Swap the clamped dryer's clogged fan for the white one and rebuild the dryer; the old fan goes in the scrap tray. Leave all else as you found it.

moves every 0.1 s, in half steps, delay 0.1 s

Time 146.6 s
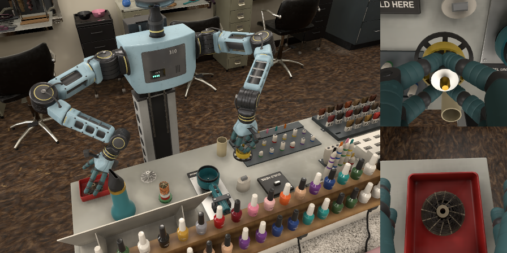C538 R392718454437574479468500595112t519433632i519569631m481565632r481435632e363639481 L544694469500600500406500466000t520505628i519493629m481491629r481510630e567620539

R503494503t500500499
R511484505500498498500t500501500i500498500
R531480510501490496500t500513500i500487500m500488500r500512500e513492489
R557484518501480494500i500487500
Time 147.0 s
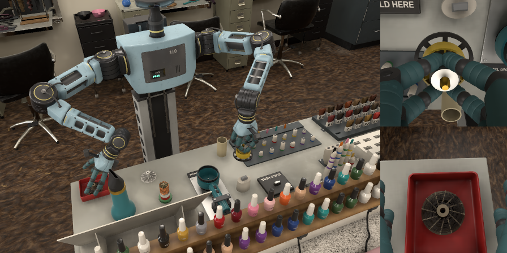C538 R393717454437574479468500595112t519432632i519568631m481566631r481434631e363639481 L544694469500600500406500466000t520505628i519493629m481491629r481510630e567620539

R584490525503472495500t500510499i500489500m500489500r500512500
R604494530504466493500t500508499i500489500m500490500r500511500
R615496533504462491500t500509500i500489500m500489500r500511500
R621496536506458491500t500511500i500488500m500489500r500511500
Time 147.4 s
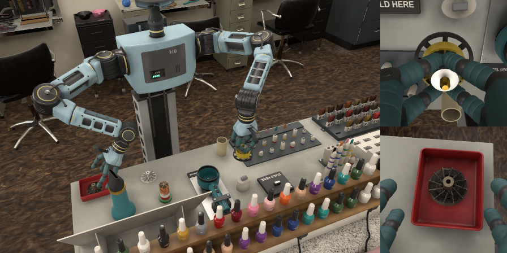C538 R405715457443577471455500589093t519446632i519555631m481553631r481448631e369638476 L544694469500600500406500466000t520505628i519493629m481491629r481510630e567620539

R623496535507458489500t500511500i500489500m500490500r500511500e583504455
R623496535509458490500t500510500i500488500m500489500r500511500
R615496533506462491500t500511500i500488500m500489500r500511500
R602496530506464493500t500511500i500488500m500489500r500511500
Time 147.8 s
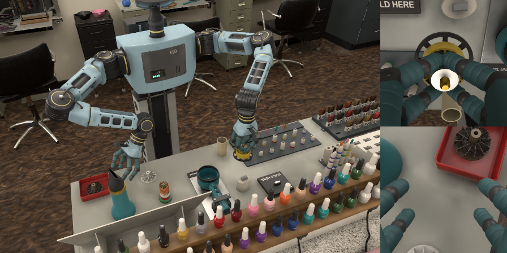C538 R428715463457581461433500574063t519460632i519540631m481539632r481462632e386640467 L544694469500600500406500466000t520505628i519493629m481491629r481510630e567620539

R582496525506472493500t500511500i500488500m500488500r500512500
R562498517505478495500t500512500i500488500m500488500r500512500
R538498512503486497500t500504499i500494499m500494499r500506499
Rt500512496i500483495m500483495r500517495
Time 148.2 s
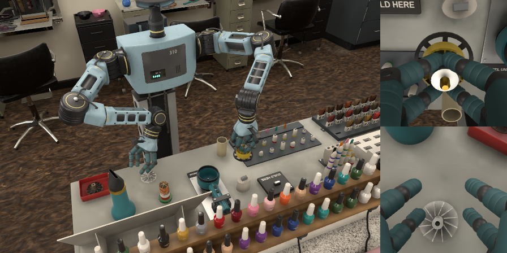C538 R441714466465583457422500563040t519472632i519528631m481528632r481473632e394641465 L544694469500600500406500466000t520505628i519493629m481491629r481510630e567620539

R505498503500498498500t500505499i500495499m500494499r500506499
Rt500512497i500485495m500484495r500516495
Rt500500501i500499501m500498501r500501501
Rt500497502i500505502m500506502r500494502
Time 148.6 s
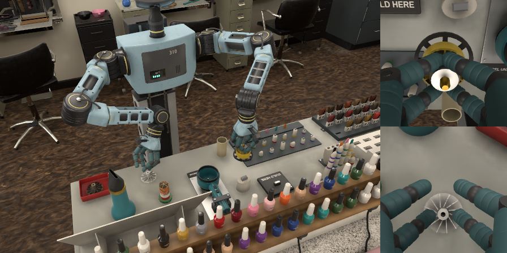C538 R444714467467584457420500561019t519481630i519517629m481517629r481484629e396641465 L544694469500600500406500466000t520505628i519493629m481491629r481510630e567620539

Rt500494502m500509503r500490503
hold
R500500502
R498500501
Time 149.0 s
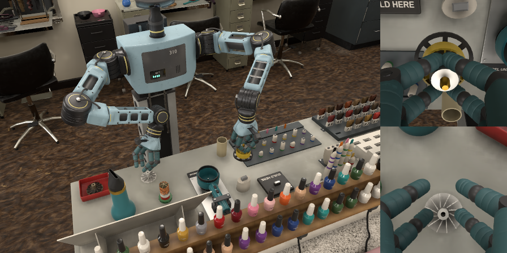C538 R444714467467584457421500561026t519478631i519521631m481521631r481480631e396641465 L544694469500600500406500466000t520505628i519493629m481491629r481510630e567620539

hold
hold
R500500502
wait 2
R501512502
R503524503
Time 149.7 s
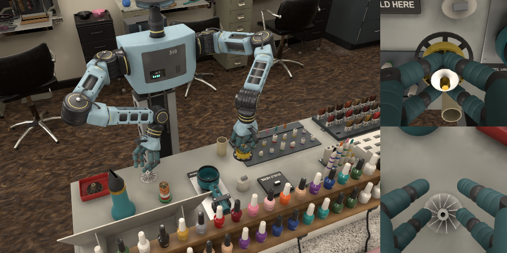C538 R444715467467584457421500561027t519478631i519522631m481521631r481478631e396641465 L544694469500600500406500466000t520505628i519493629m481491629r481510630e567620539

R503534503
R501538502
R499538504
R499534504t500505500i500495500m500495500r500505500
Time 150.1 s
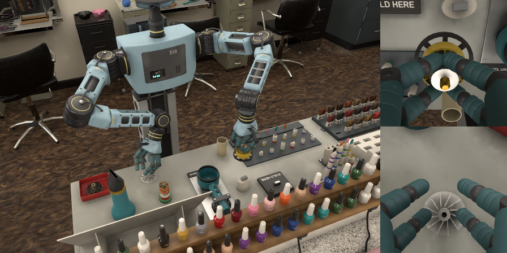C538 R444720467467584457421500561027t519478631i519522631m481521631r481478631e398644465 L544694469500600500406500466000t520505628i519493629m481491629r481510630e567620539

R500522502
R500512502t500505500m500495500r500505500
Rt500505500i500495500m500495500r500505500
Rt500505500i500496500m500495500r500505500
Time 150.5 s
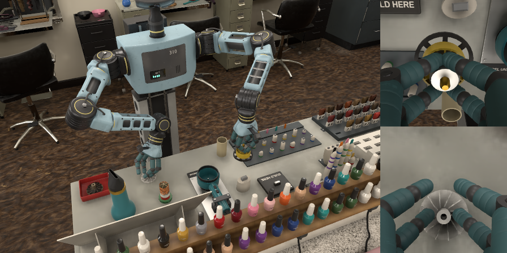C538 R444724467467584457421500561018t519483631i519517631m481517631r481483631e398646465 L544694469500600500406500466000t520505628i519493629m481491629r481510630e568620539

Rt500505500i500496500m500495500r500505500
Rt500505500i500495500m500495500r500505500
Rt500505500m500499500r500500499
Rt500505500i500495500m500500499r500500499
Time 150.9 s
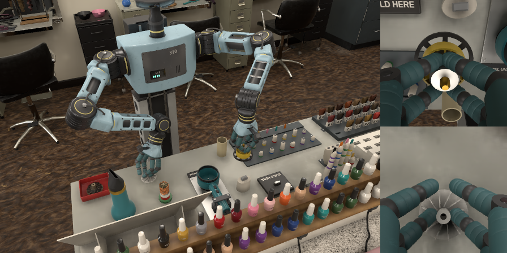C538 R444724467467584457421500561008t519488631i519513631m481514632r481486632e398646465 L544694469500600500406500466000t520505628i519493629m481491629r481510630e567620539

Rt500505500i500495500m500500499
Rt500504500i500495500
Rt500503500i500495500
Rt500502499i500497499m500496499r500504499
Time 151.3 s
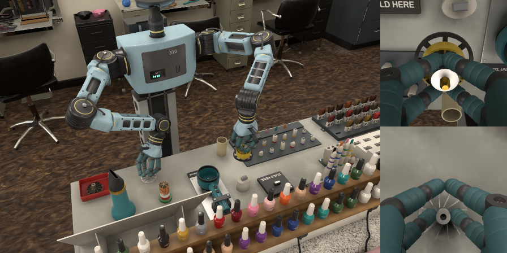C538 R444724467467584457421500561000t519494631i519508631m481514631r481485631e398646465 L544695469500600500406500466000t520505628i519493629m481491629r481510630e568620539

Rt500503498i500496497m500494498r500505498
Ri500496497
Rt500504498i500495497m500494498r500506498
R500496502t500503499
R500482502i500495499
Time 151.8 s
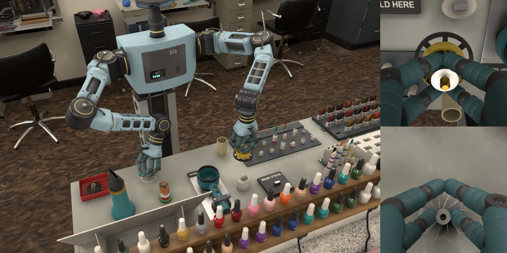C538 R444724467467584457421500561000t519495631i519507630m481513631r481486631e398646465 L544694469500600500406500466000t520505628i519493629m481491629r481510630e567620539

R504462501500496500500t500503499
R523438498500488500500e508464494
R545424493500480500500i500495498
R571430487500468500500
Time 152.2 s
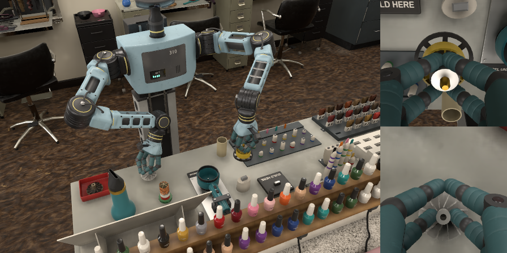C538 R445719467468584456419500559000t519495631i519507631m481513631r481486631e398643465 L544694469500600500406500466000t520505628i519493629m481491629r481510630e567620539

R589446483500460500500
R600460480500456500500i500496498
R604466481498454500500t500503499
R602468478498454500500
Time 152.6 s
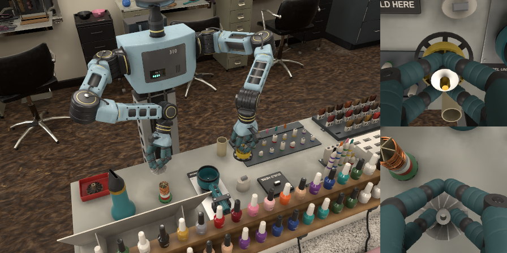C538 R459709464478584451409500541000t519495631i519507631m481513631r481486631e405637463 L544695469500600500406500466000t520505628i519493629m481491629r481510630e567620539

R602470480498452500500
R602468478500452498500t500502499
R604470481500452498500i500496498
R604470479500452498500
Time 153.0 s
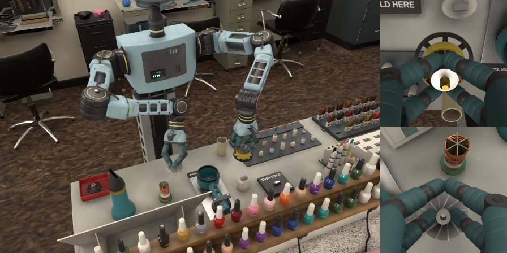C538 R477704460491584446401499515000t519495631i519507631m481513631r481486631e414634463 L544694469500600500406500466000t520505628i519493629m481491629r481510630e567620539

R602470478499452498500
R600470478499452498500
R596474479499454498500
R585494482500460498500
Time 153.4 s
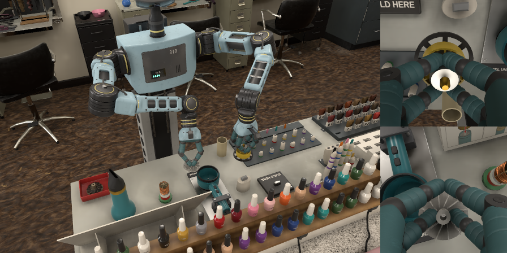C538 R495699456506584446401499488000t519494631i519507631m481513631r481486631e422631464 L544695469500600500406500466000t520505628i519493629m481491629r481510630e568620539

R569516486500466498500
R546532491500478498500
R522538495499488498500
R506528500
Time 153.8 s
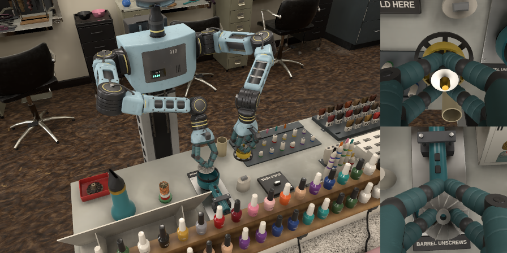C538 R508700453517584449405500468000t519494631i519507631m481513631r481486631e427632465 L544695469500600500406500466000t520505628i519493629m481491629r481510630e568620539

hold
R498504501
hold
hold
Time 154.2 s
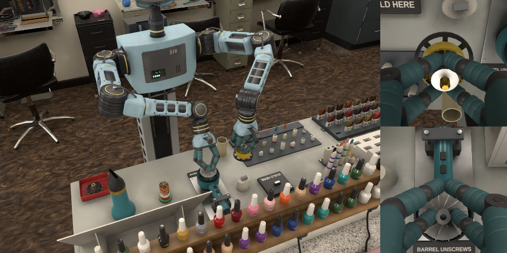C538 R510704453519584449406500466000t519494631i519507631m481513631r481486631e428634466 L544694469500600500406500466000t520505628i519493629m481491629r481510630e568620539

Ri500497499
R498506501
R498516501t500502499
R498532501
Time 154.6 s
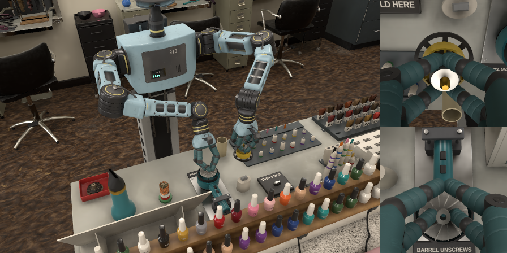C538 R510705453519584449406500466000t519494631i519508631m481513631r481486631e428634466 L544695469500600500406500466000t520505628i519493629m481491629r481510630e568620539

R498544501i500497498
R498546501
R498538501
R498528501500498500500
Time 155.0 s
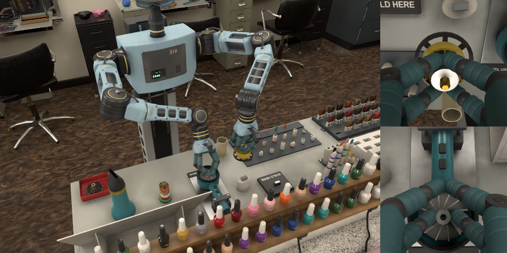C538 R510712453519584449406500466000t519495631i519508630m481513631r481486631e429638466 L544695469500600500406500466000t520505628i519493629m481491629r481510630e568620539

R498522501
R498514501t500500499i500498499m500495499r500505499
Rt500494500i500504500m500499500r500501500
R498496501t500488500i500510500m500503500r500497500
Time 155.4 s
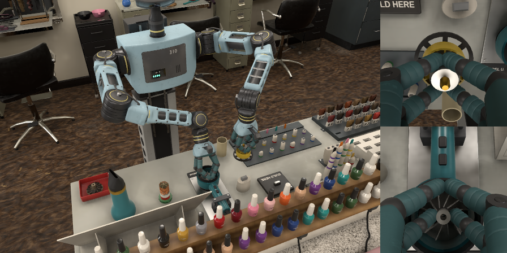C538 R509715453519584449406500465000t519493630i519508630m481513631r481486631e430640467 L544694469500600500406500466000t520505628i519493629m481491629r481510630e568620539

R498486501t500487501i500511501m500505500r500496500
R500476502m500505500e502480499
R500470502t500496500e500480498
R499474504t500504500i500496500m500495500r500504500
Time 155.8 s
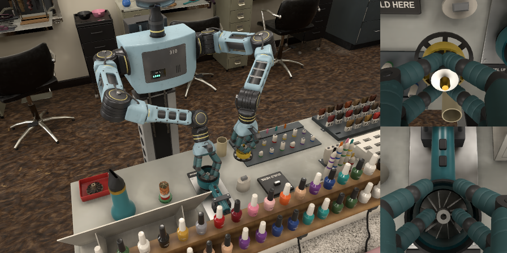C538 R510713453519584449406500465021t519481631i519518631m481518631r481483631e429639466 L544695469500600500406500466000t520505628i519493629m481491629r481510630e568620539

R498484501i500496500m500495500
R498494501t500505500i500495500m500495500
Rt500505500i500495500m500495500r500504500
Rt500505500i500495500m500495500r500504500
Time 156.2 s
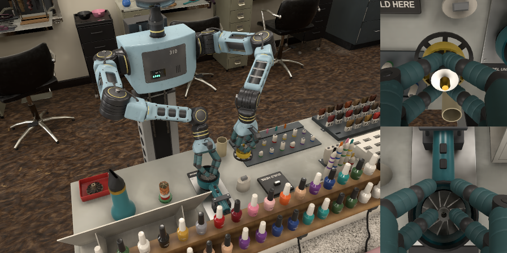C538 R510710453519584449406500465011t519486631i519513631m481513631r481487631e429637466 L544694469500600500406500466000t520505628i519493629m481491629r481510630e568620539

Rt500505500i500495500m500495500r500504500
R498502501t500505500i500495500m500495500r500504500
R498508501t500505500i500495500m500495500r500504500
R498512501t500505500i500495500m500496500r500504500
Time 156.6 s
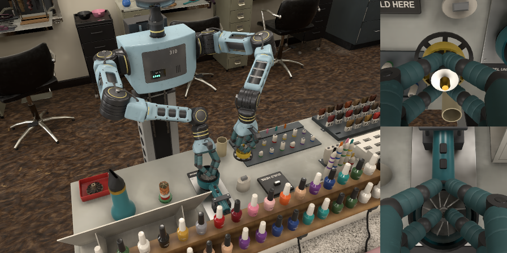C538 R510711453519584449406500465000t519493631i519508631m481507631r481491631e429637466 L544694469500600500406500466000t520505628i519493629m481491629r481510630e568620539

R498516501m500497500r500504500
R500518502t500503499i500496498m500496498r500503499
R500522500t500503498i500495497m500494497r500504498
R500524498
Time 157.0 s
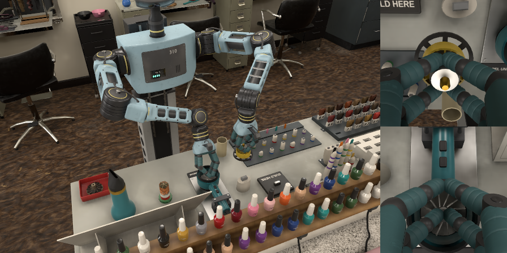C538 R510713453519584449406500465000t519494631i519507631m481506631r481492631e430638466 L544694469500600500406500466000t520505628i519493629m481491629r481510630e567620539

R499526498m500495498
R499528498i500495498
R499526498
R498528500
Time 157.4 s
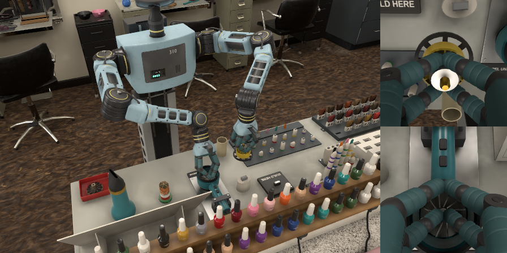C538 R510714453519584449406500465000t519494631i519507631m481506630r481492630e430639467 L544694469500600500406500466000t520505628i519493629m481491629r481510630e567620539

hold
hold
Rt500502499i500496498
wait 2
R498512500
R498492500
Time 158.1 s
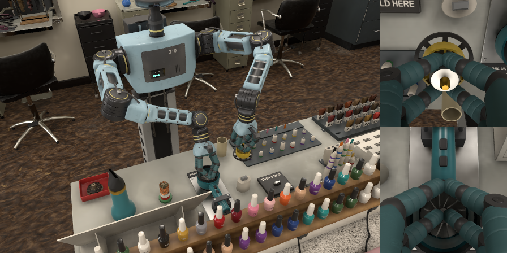C538 R510714453519584449406500465000t519494631i519507631m481507630r481492630e430639467 L544694469500600500406500466000t520505628i519493629m481491629r481510630e567621539

R496462499
R492430498502502500500t500502499i500497498 L496496499
R472416495508500502500t500494500i500504500m500504500r500496500 L480496497
R449426491517500506500t500480501i500518501m500519501r500483501 L461498492
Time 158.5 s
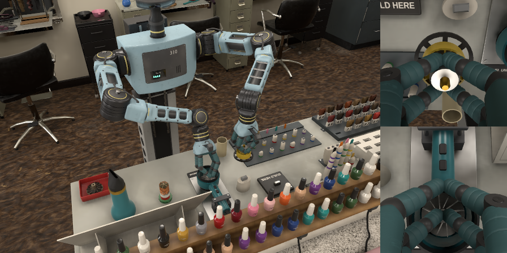C538 R510710452519584450406500465000t519494631i519507631m481505630r481492630e429637466 L544695468500600500406500466000t520505628i519493629m481491629r481510630e567621539

R420458480526500511500t500472501i500527501m500528501r500474501 L433504481
R402484471534500513500t500477500i500525500m500525500r500477500 L407510469
R389506466540500514500t500487499 L388512460
R385512465542500515500t500496499i500507499 L379512457
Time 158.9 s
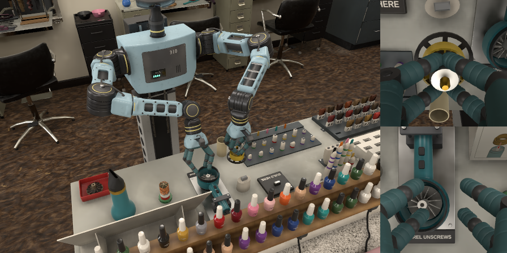C538 R499701450514591461406500465043t519469632i519528632m481528632r481472632e417631463 L535695466500600500406500466000t520505628i519493629m481491629r481510630e563621534

R385514467541500516500m500503500r500497500 L384510461
R388514470539500516500 L397510468
R399512475538500514500 L421508476
R415512479532502512500 L444504484
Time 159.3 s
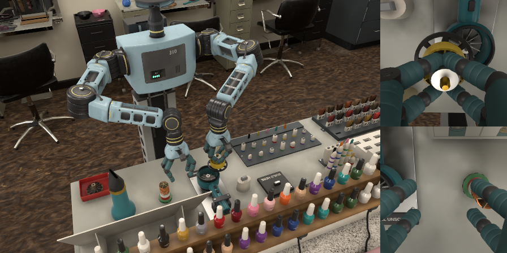C538 R477704444505599486406500465054t519465631i519535631m481535631r481465631e399633464 L514698458500600501406501466000t520505628i519493629m481491629r481510630e548624523

R438514485524502510500e474500504 L469502492
R459514490515500508500e491502502
R479510495507500504500
hold
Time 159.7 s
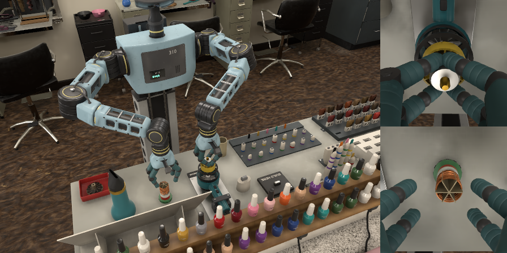C538 R467706441500600500406500465054t519465631i519535631m481535631r481465631e395633464 L508698456500600500406500466000t520505628i519493629m481491629r481510630e545625521

hold
hold
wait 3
R503498505 L503498505
hold
